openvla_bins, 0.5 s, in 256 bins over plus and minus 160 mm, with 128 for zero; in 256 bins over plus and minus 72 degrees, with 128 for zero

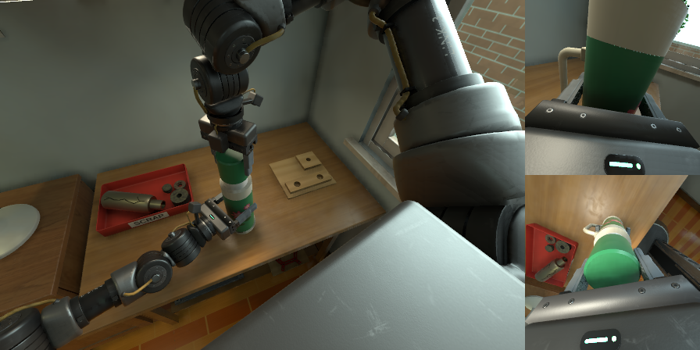R -70 -26 506, 0 65 76, 89 35 -30, 73. L -60 70 634, 70 -55 46, 71 53 -46, 82. Base. Camera 658, 0 -65 -76

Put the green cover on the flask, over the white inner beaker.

129 144 147 128 128 128 147 128 128 128 128 128 128 168 128 128 128
